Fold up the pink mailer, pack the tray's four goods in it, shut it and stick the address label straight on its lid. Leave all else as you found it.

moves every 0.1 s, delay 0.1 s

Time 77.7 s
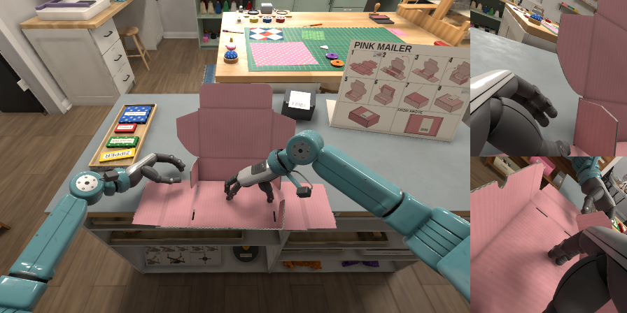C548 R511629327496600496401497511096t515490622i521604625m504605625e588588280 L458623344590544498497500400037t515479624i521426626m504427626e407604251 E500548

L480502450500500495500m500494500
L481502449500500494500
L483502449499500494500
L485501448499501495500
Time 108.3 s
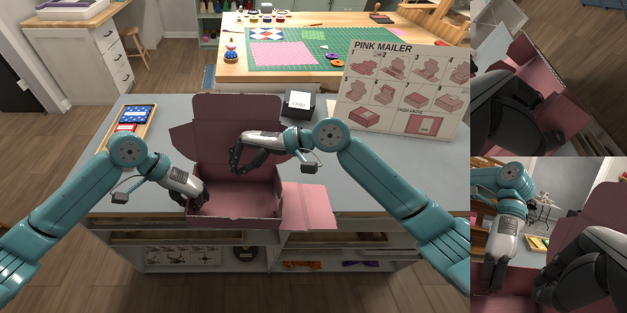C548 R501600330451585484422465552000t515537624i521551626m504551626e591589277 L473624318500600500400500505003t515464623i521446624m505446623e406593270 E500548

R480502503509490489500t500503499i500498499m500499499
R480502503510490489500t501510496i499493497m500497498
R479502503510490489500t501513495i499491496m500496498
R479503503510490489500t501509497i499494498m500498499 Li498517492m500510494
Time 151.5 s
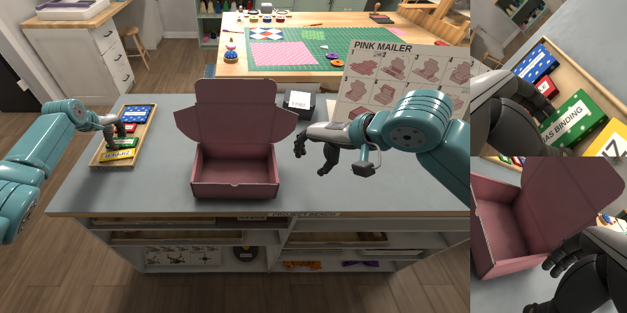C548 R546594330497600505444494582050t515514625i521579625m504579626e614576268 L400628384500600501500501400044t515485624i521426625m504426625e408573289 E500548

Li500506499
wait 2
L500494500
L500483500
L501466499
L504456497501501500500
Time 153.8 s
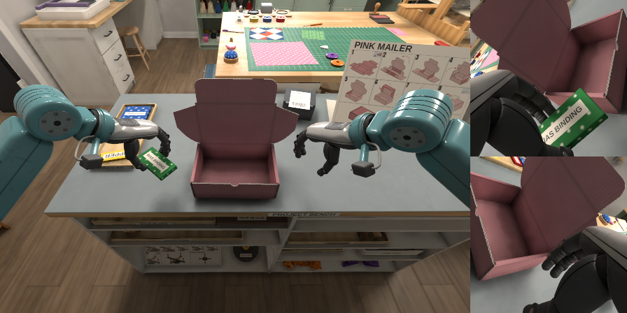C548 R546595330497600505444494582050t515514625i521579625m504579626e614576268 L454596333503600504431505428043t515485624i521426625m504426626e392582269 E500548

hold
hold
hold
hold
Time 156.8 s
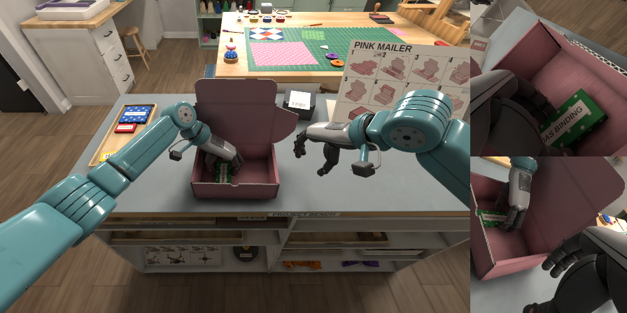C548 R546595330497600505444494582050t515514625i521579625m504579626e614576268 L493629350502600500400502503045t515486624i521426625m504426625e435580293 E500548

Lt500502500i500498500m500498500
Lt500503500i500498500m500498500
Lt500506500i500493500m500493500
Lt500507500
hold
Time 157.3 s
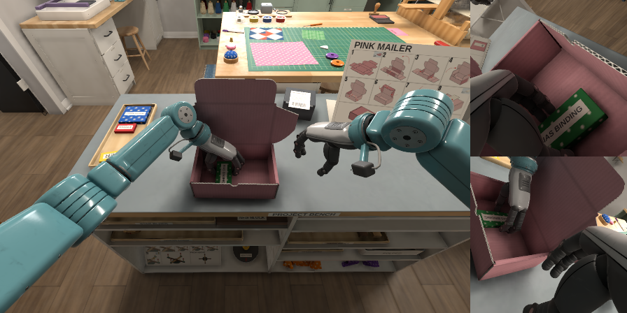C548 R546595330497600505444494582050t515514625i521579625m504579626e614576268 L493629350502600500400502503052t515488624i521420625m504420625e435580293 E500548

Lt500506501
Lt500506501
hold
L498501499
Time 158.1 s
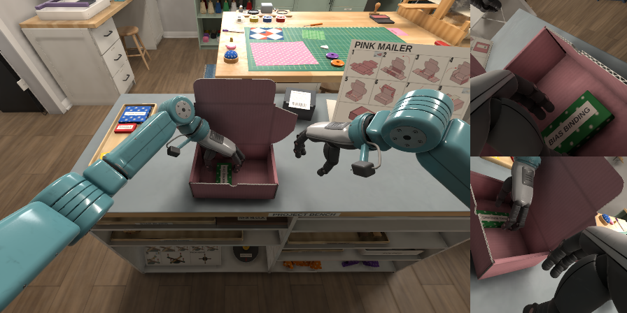C548 R546595330497600505444494582050t515514625i521579625m504579626e614576268 L493623350502600499400502503062t515494625i521418625m504418625e434580293 E500548

L496451498500497500500
L491455496500493500500
L485468492500489500500
L480482490500485499500
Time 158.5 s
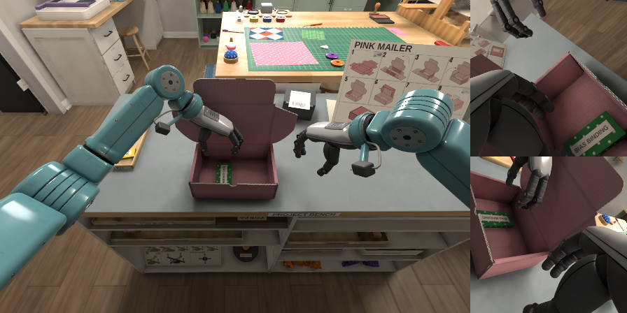C548 R546595330497600505444494582050t515514625i521579625m504579626e614576268 L491604349502600500400502496057t515490625i521418625m504418625e429575295 E500548

L477492488500482499500
L476495488500482499500
L477496488500483499500
L477496488500483500500
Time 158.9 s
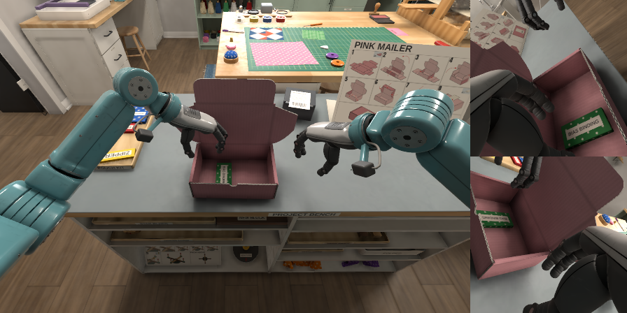C548 R546595330497600505444494582050t515514625i521579625m504579626e614576268 L481600344503600501404503471057t515490625i521418625m504418625e417579289 E500548

L477496488500482500500e474504483
L477496488500482499500
L477496488500482499500
L477497489500483500500
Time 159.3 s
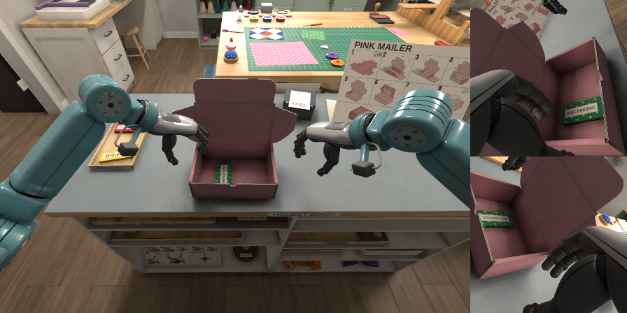C548 R546595330497600505444494582050t515514625i521579625m504579626e614576268 L471598339503600503415504447057t515490625i521418625m504418625e406582281 E500548

L477496489500483500500
L477496488500482499500
L477496488500482499500
L478497489500484500500
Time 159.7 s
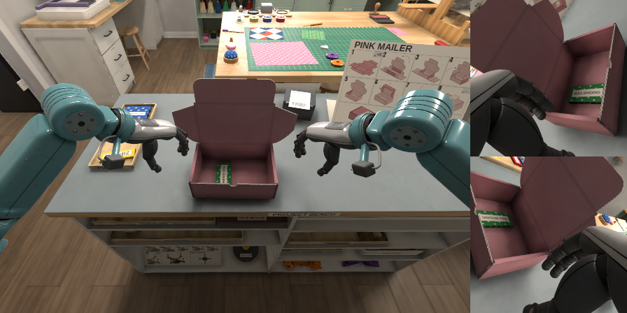C548 R546594330497600505444494582050t515514625i521579625m504579626e614576268 L461596334503600504432505426057t515490625i521418625m504418625e397583273 E500548

L487498493500490500500
hold
L500500500
hold
L497501502499499500500t500498500i500503500m500502500
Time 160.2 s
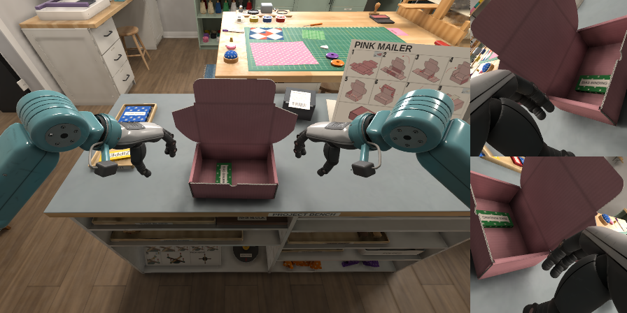C548 R546595330497600505444494582050t515514625i521579625m504579626e614576268 L456595331503600505442505419057t515490625i521418625m504418625e393583268 E500548

L487503512499493500500i500502500m500501500
L475505522499486500500t500494500i500504500m500502500
L469506527500482501500t499500500i500501500m501500500
L468506528500482501500t500497500i500503500m500502500
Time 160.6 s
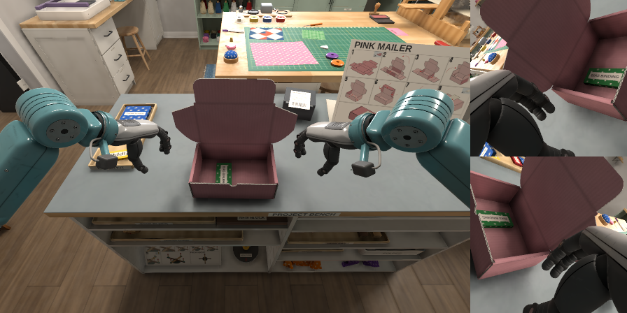C548 R546595330497600505444494582050t515514625i521579625m504579626e614576268 L451596336503600503451504413053t515487625i521420625m504419625e392583268 E500548

L469506528500482500500t500500499i500499500m500501500
L469506528500482500500
L469506528500482501500t500501500
L469506528500482501500
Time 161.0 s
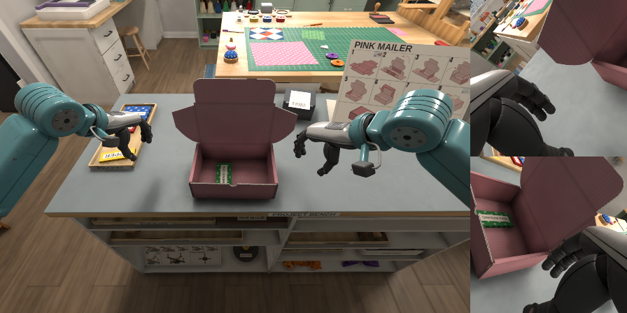C548 R546594330497600505444494582050t515514625i521579625m504579626e614576268 L437599348502600503476503403050t515486624i521421625m504420625e393582269 E500548

L470506528500482500500
L470506528500482500500
L469508527499482501500
L470513526499483501500
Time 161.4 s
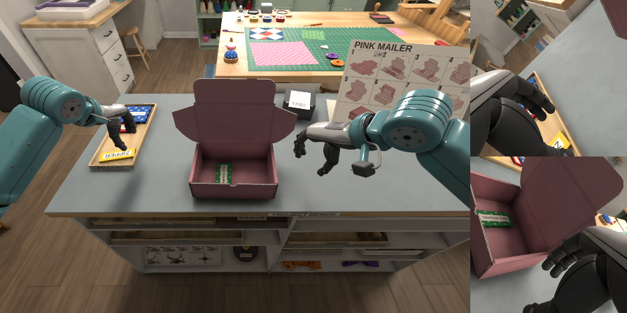C548 R546595330497600505444494582050t515514625i521579625m504579626e614576268 L424602361501600502502502400051t515487624i521420625m504420625e395581274 E500548

L477525521500487501500
L486534514501492501500
L493525506501496501500
L498510501
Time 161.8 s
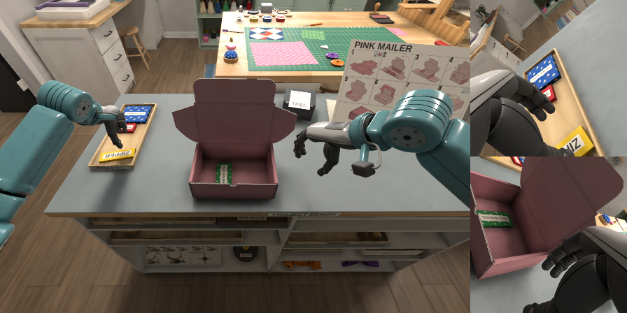C548 R546595330497600505444494582050t515514625i521579625m504579626e614576268 L414611369499600501522501402051t515487624i521420625m504420625e400581277 E500548

L500502500500500500500
hold
hold
L491513498t500499500
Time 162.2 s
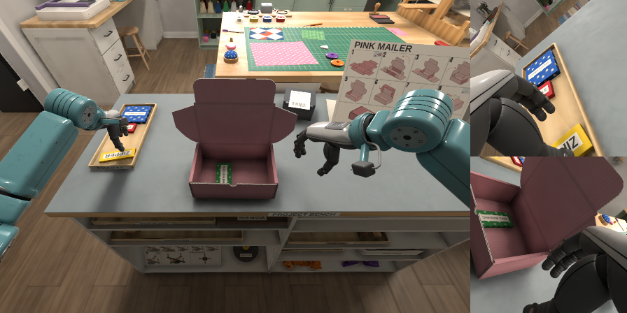C548 R546594330497600505444494582050t515514625i521579625m504579626e614576268 L414614370499600501523502403051t515487624i521420625m504420625e400582277 E500548

L483526497500501500500t500495500i500503500m500501500
L484529497t500498500i500502500
L490524498t500496500i500502500m500502500
L496519499t500501500i500499500m500501500
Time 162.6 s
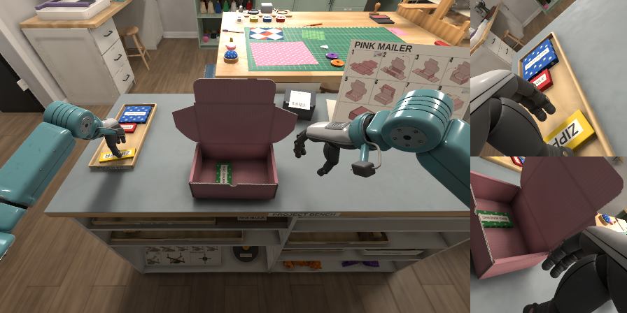C548 R546594330497600505444494582050t515514625i521579625m504579626e614576268 L409622369499600501522501402047t515484624i521422625m504421625e399584274 E500548

L499515500
L500509500
hold
hold
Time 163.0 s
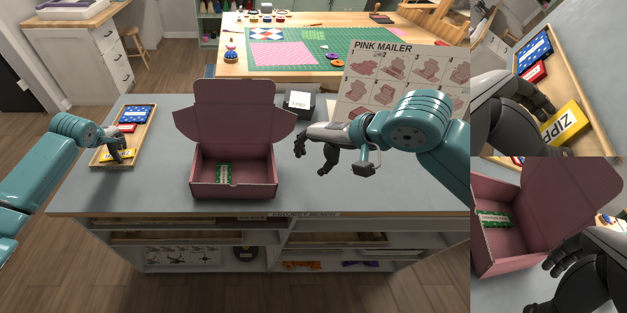C548 R546594330497600505444494582050t515514625i521579625m504579626e614576268 L407628369499600502522502402048t515484624i521421625m504422625e399586273 E500548

Lt500498500i500503500m500503500
Lt500495500i500505500m500505500
Li500505500
Li500505500m500505500
Lt500495500i500505500m500505500
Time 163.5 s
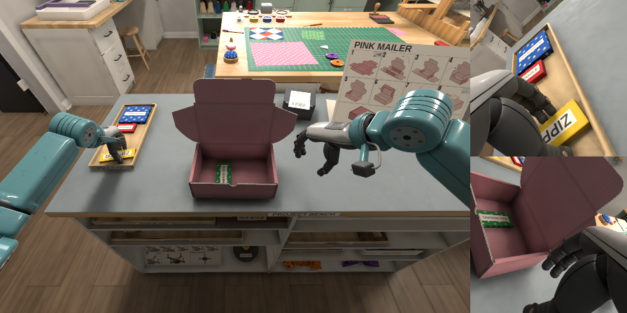C548 R546595330497600505444494582050t515514625i521579625m504579626e614576268 L407628369499600501522501402043t515483624i521425625m504426625e399585273 E500548

Li500505500m500505500
Lt500494500i500505500m500505500
Lt500499500i500505500m500499500
Lt500495499i500501499m500500499
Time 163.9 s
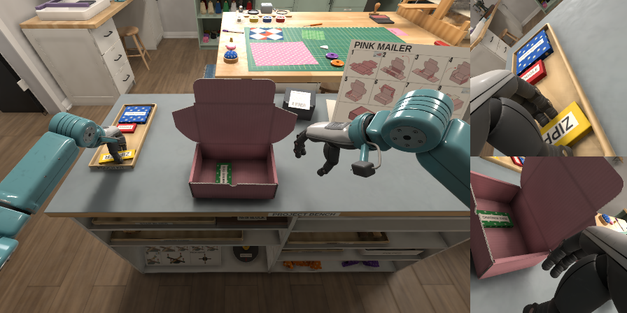C548 R546595330497600505444494582050t515514625i521579625m504579626e614576268 L407628369499600501522501402037t515483625i521431626m504431626e399585273 E500548

Lt501491499i500503499m500502499
Lt501487498i500505498m500504499
hold
Lt501487498
hold
hold
Li500506499
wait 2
L500494500
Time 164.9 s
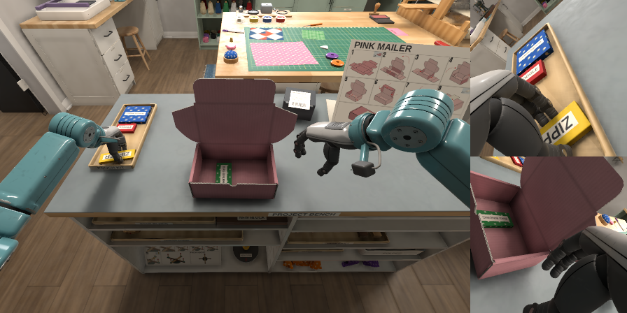C548 R546594330497600505444494582050t515514625i521579625m504579626e614576268 L407628369499600501522501402035t515482624i522432625m504431625e399585273 E500548

L500483500
L502465499501501500500
L506454496501504500500
L515458489500509500500
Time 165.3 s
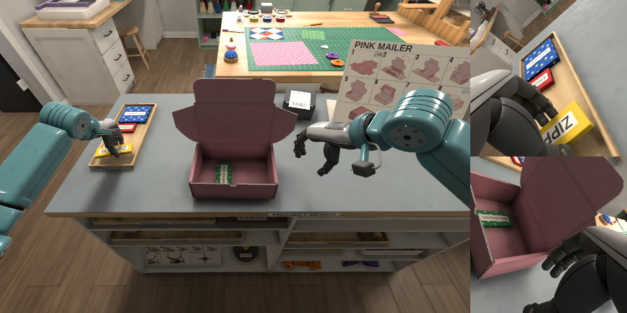C548 R546594330497600505444494582050t515514625i521579625m504579626e614576268 L408618368499600502521502402035t515481624i522431625m504431625e398584273 E500548

L525469481500515500500
L530480476500518500500e487496489
L532487475500519499500
L533491475500520499500
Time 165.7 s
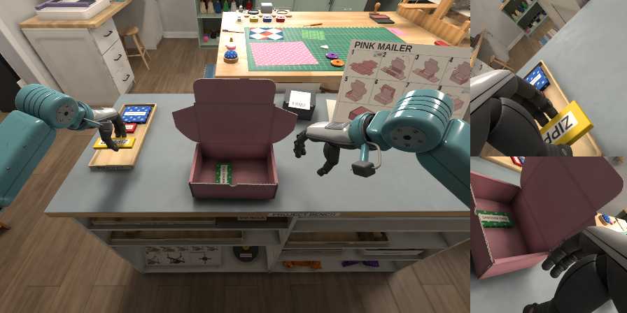C548 R546595330497600505444494582050t515514625i521579625m504579626e614576268 L418606360499600503499503400035t515481624i522431625m504431625e393581271 E500548

L533492476500520499500
L532492476500519499500
L532492476500519500500
L532491476500519500500
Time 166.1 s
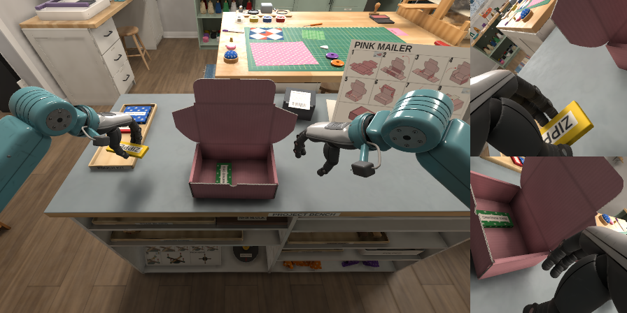C548 R546595330497600505444494582050t515514625i521579625m504579626e614576268 L432602350501600504471504404035t515481624i522431625m504431625e390581268 E500548

L532492476500519499500
L532492476500520499500
L532491476500520499500
L532491476500519499500
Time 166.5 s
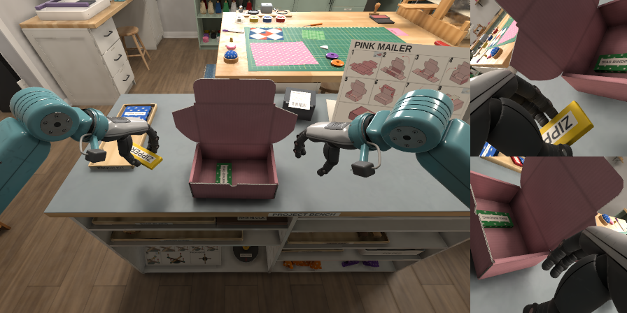C548 R546595330497600505444494582050t515514625i521579625m504579626e614576268 L446598339502600504444504417035t515481624i522431625m504431625e390581267 E500548

L530492477500517500500
L519495486500511500500
hold
hold
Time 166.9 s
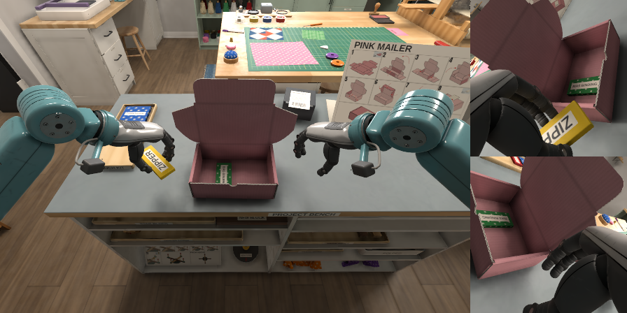C548 R546595330497600505444494582050t515514625i521579625m504579626e614576268 L456595332503600504429505430035t515481624i522431625m504431625e391581269 E500548

L500500500
L503500501500501500500i499506499m500504499
L518502504500508500500
L535504509499515500500
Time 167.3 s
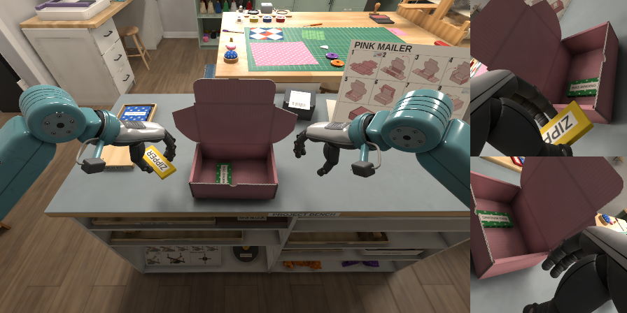C548 R546595330497600505444494582050t515514625i521579625m504579626e614576268 L458596332503600503427505431035t515481624i521431625m504431625e392581269 E500548

L543505512500518501500
L544505511500519501500
L544505510500519500500
L544505511500519500500
